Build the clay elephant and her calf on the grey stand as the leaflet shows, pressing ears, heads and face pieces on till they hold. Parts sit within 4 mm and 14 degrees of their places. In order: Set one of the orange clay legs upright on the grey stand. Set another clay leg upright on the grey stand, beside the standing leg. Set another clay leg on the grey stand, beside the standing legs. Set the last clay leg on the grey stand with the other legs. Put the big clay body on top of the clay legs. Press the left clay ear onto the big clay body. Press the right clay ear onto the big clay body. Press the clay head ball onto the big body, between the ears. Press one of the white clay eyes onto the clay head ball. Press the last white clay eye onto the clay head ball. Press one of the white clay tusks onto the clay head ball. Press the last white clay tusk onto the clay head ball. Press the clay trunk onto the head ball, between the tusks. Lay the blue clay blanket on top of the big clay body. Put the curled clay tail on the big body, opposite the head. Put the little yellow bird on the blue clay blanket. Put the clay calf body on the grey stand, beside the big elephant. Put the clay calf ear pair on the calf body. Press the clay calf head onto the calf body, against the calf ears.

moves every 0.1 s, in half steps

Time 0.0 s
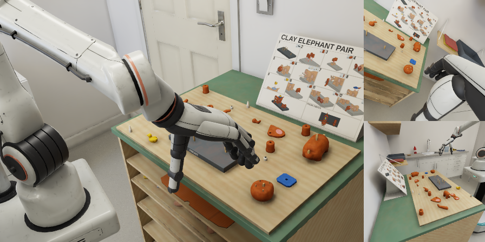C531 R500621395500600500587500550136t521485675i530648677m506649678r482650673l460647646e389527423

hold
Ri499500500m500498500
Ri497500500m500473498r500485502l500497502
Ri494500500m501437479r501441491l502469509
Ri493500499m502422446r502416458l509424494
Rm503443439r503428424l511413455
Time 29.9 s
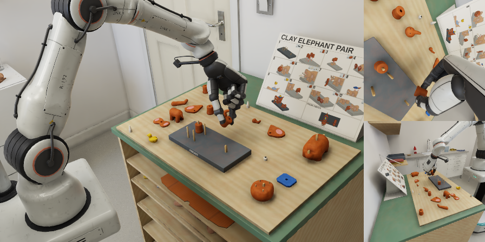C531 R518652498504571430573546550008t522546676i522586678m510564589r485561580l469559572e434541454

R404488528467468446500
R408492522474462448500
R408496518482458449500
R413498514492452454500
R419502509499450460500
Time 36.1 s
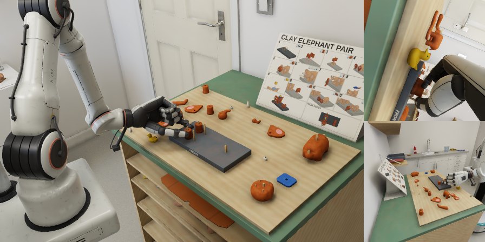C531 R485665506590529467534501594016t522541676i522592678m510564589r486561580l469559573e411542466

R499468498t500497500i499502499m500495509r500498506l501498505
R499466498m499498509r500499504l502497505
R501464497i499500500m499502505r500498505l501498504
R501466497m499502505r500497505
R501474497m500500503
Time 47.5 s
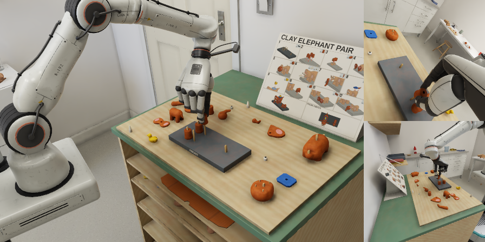C531 R501654507497600499465498406009t524544676i522584678m509564589r485561579l469560572e431552485

R499510498
R499510498
R499510498
R499498498
hold
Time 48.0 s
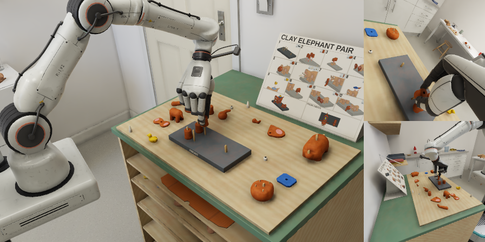C531 R501656507497600499466498406009t522544676i522584678m509564589r485561579l469560572e432553486

hold
hold
hold
hold
R497492499
R497488499
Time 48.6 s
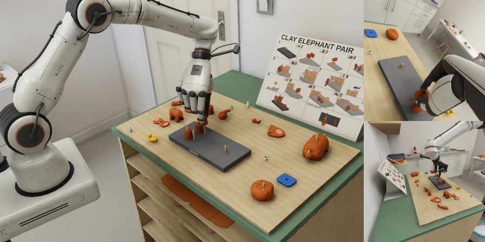C531 R501654507497600499466498406009t522544676i522584678m509564589r485561579l469560572e432552485

R499490498
R499496498
hold
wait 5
R498500501
R500502500499500498500
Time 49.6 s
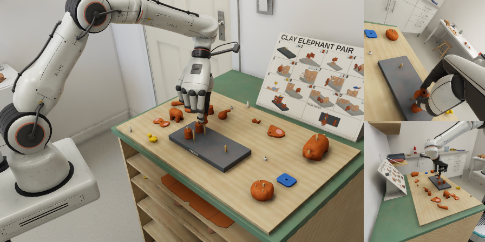C531 R501654507497600499466498406009t522544676i522584678m509564589r485561579l469560572e431552485

R500504500
R499506498499500498500
R499508498
R499508498
R499508498
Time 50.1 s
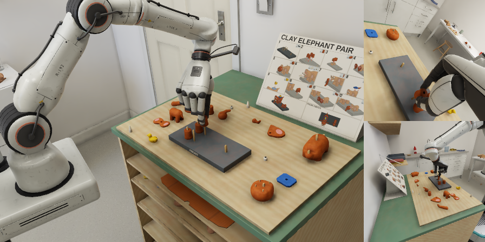C531 R501656508498600498466497406009t522544676i522584678m509564589r485561579l469560572e432553486

R499510498
R499510498
R499510498
R499508498
R497510497
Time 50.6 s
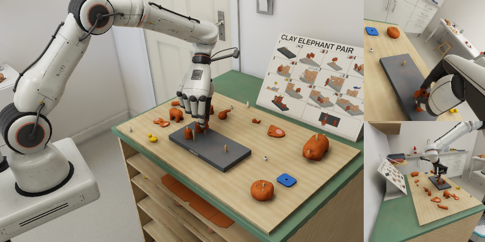C531 R501659508498600498466497406009t522544676i522584678m509564589r485561579l469560572e433554487

R497510497
R499510498
R499510498
R499510498
R499508498
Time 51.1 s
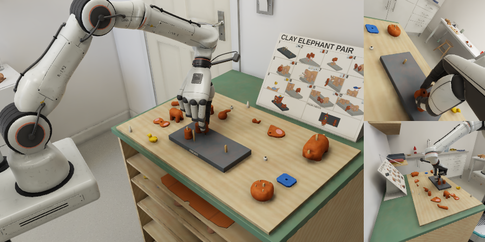C531 R501663507498600498465497406009t522544676i522584678m509564589r485561579l469560572e433555487

R499508498
R497508499
R497510499
R499510498
R499510498
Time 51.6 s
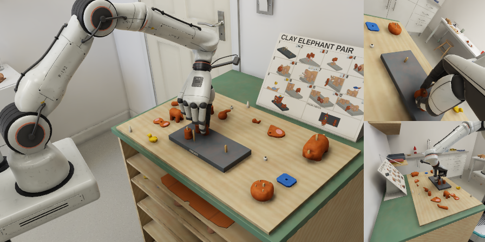C531 R501666507498600498466497406009t522544676i522584678m509564589r485561579l469560572e434556488

R499508498
R497508499
R497506499
R497506499
R499498498
hold
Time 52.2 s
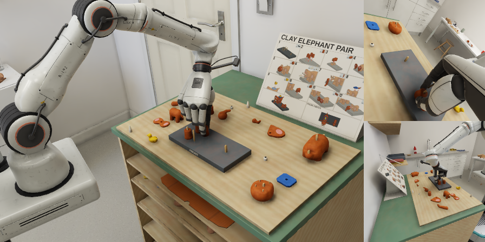C531 R501667507498600498465498406009t521544676i522584678m509564589r485561579l469560572e434556488

hold
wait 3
R497498499t501516495i502485495
R497494499t499500500i500499500
R499492498t500499500i500501500
R499490498t500498500i500501500
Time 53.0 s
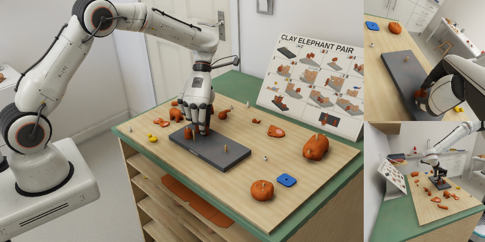C531 R501666507498600498466498406011t521542677i522586679m509564589r485561579l469560572e434556488

R497484499t500499500i500502500
R497480499t500498500
R499476498t500492500i499510499m500498506r500500504l501497503
R501472497t500491500i499512499m500499505r500499506l500498504
R499468498t500494500i499510500m500498511r501495507l501497508
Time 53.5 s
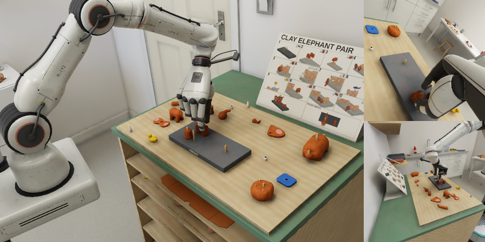C531 R501661507498600498466498406022t521535677i521595678m509563593r485560583l469558575e433554487

R498466501500498500500t500499500m500499506r500497508l501499504
R500464515504494498500m500500504r500500505l502497505
R502464532508490499500i500499500m499500503r500501505l501498504
R505472554508486499500r500500503
R507484575510484498500m500500503r500500503l500500502
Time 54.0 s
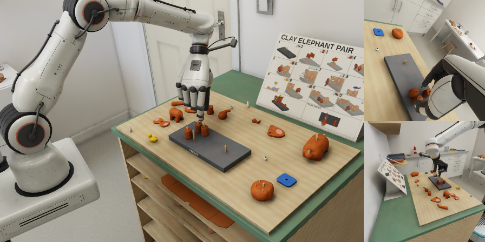C531 R502652515499600503472502404025t521534677i521600678m509562601r486558592l470555583e430552487

R505496593512482497500m500500503r500500502l500501502
R508504600514480497500m500500503r500500501
R507514603514480497500m500500503
R507522597514482497500m500501503
R507528581513484495500m500501502
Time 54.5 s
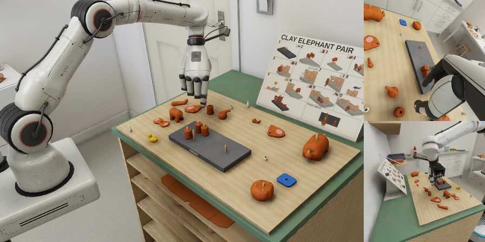C531 R504654542499599512489512401025t521534677i521599678m509561604r486557594l469555585e431560498

R507530564513486495500
R505532543512488497500
R503530523510490498500
R501518508
R500504500504498498500
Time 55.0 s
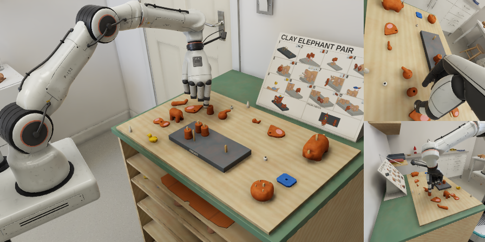C531 R505662553500598519499519402025t521534677i521599678m509562605r486557594l469555585e431565502

hold
hold
hold
R499498498
R506508498502500499500
R518526497
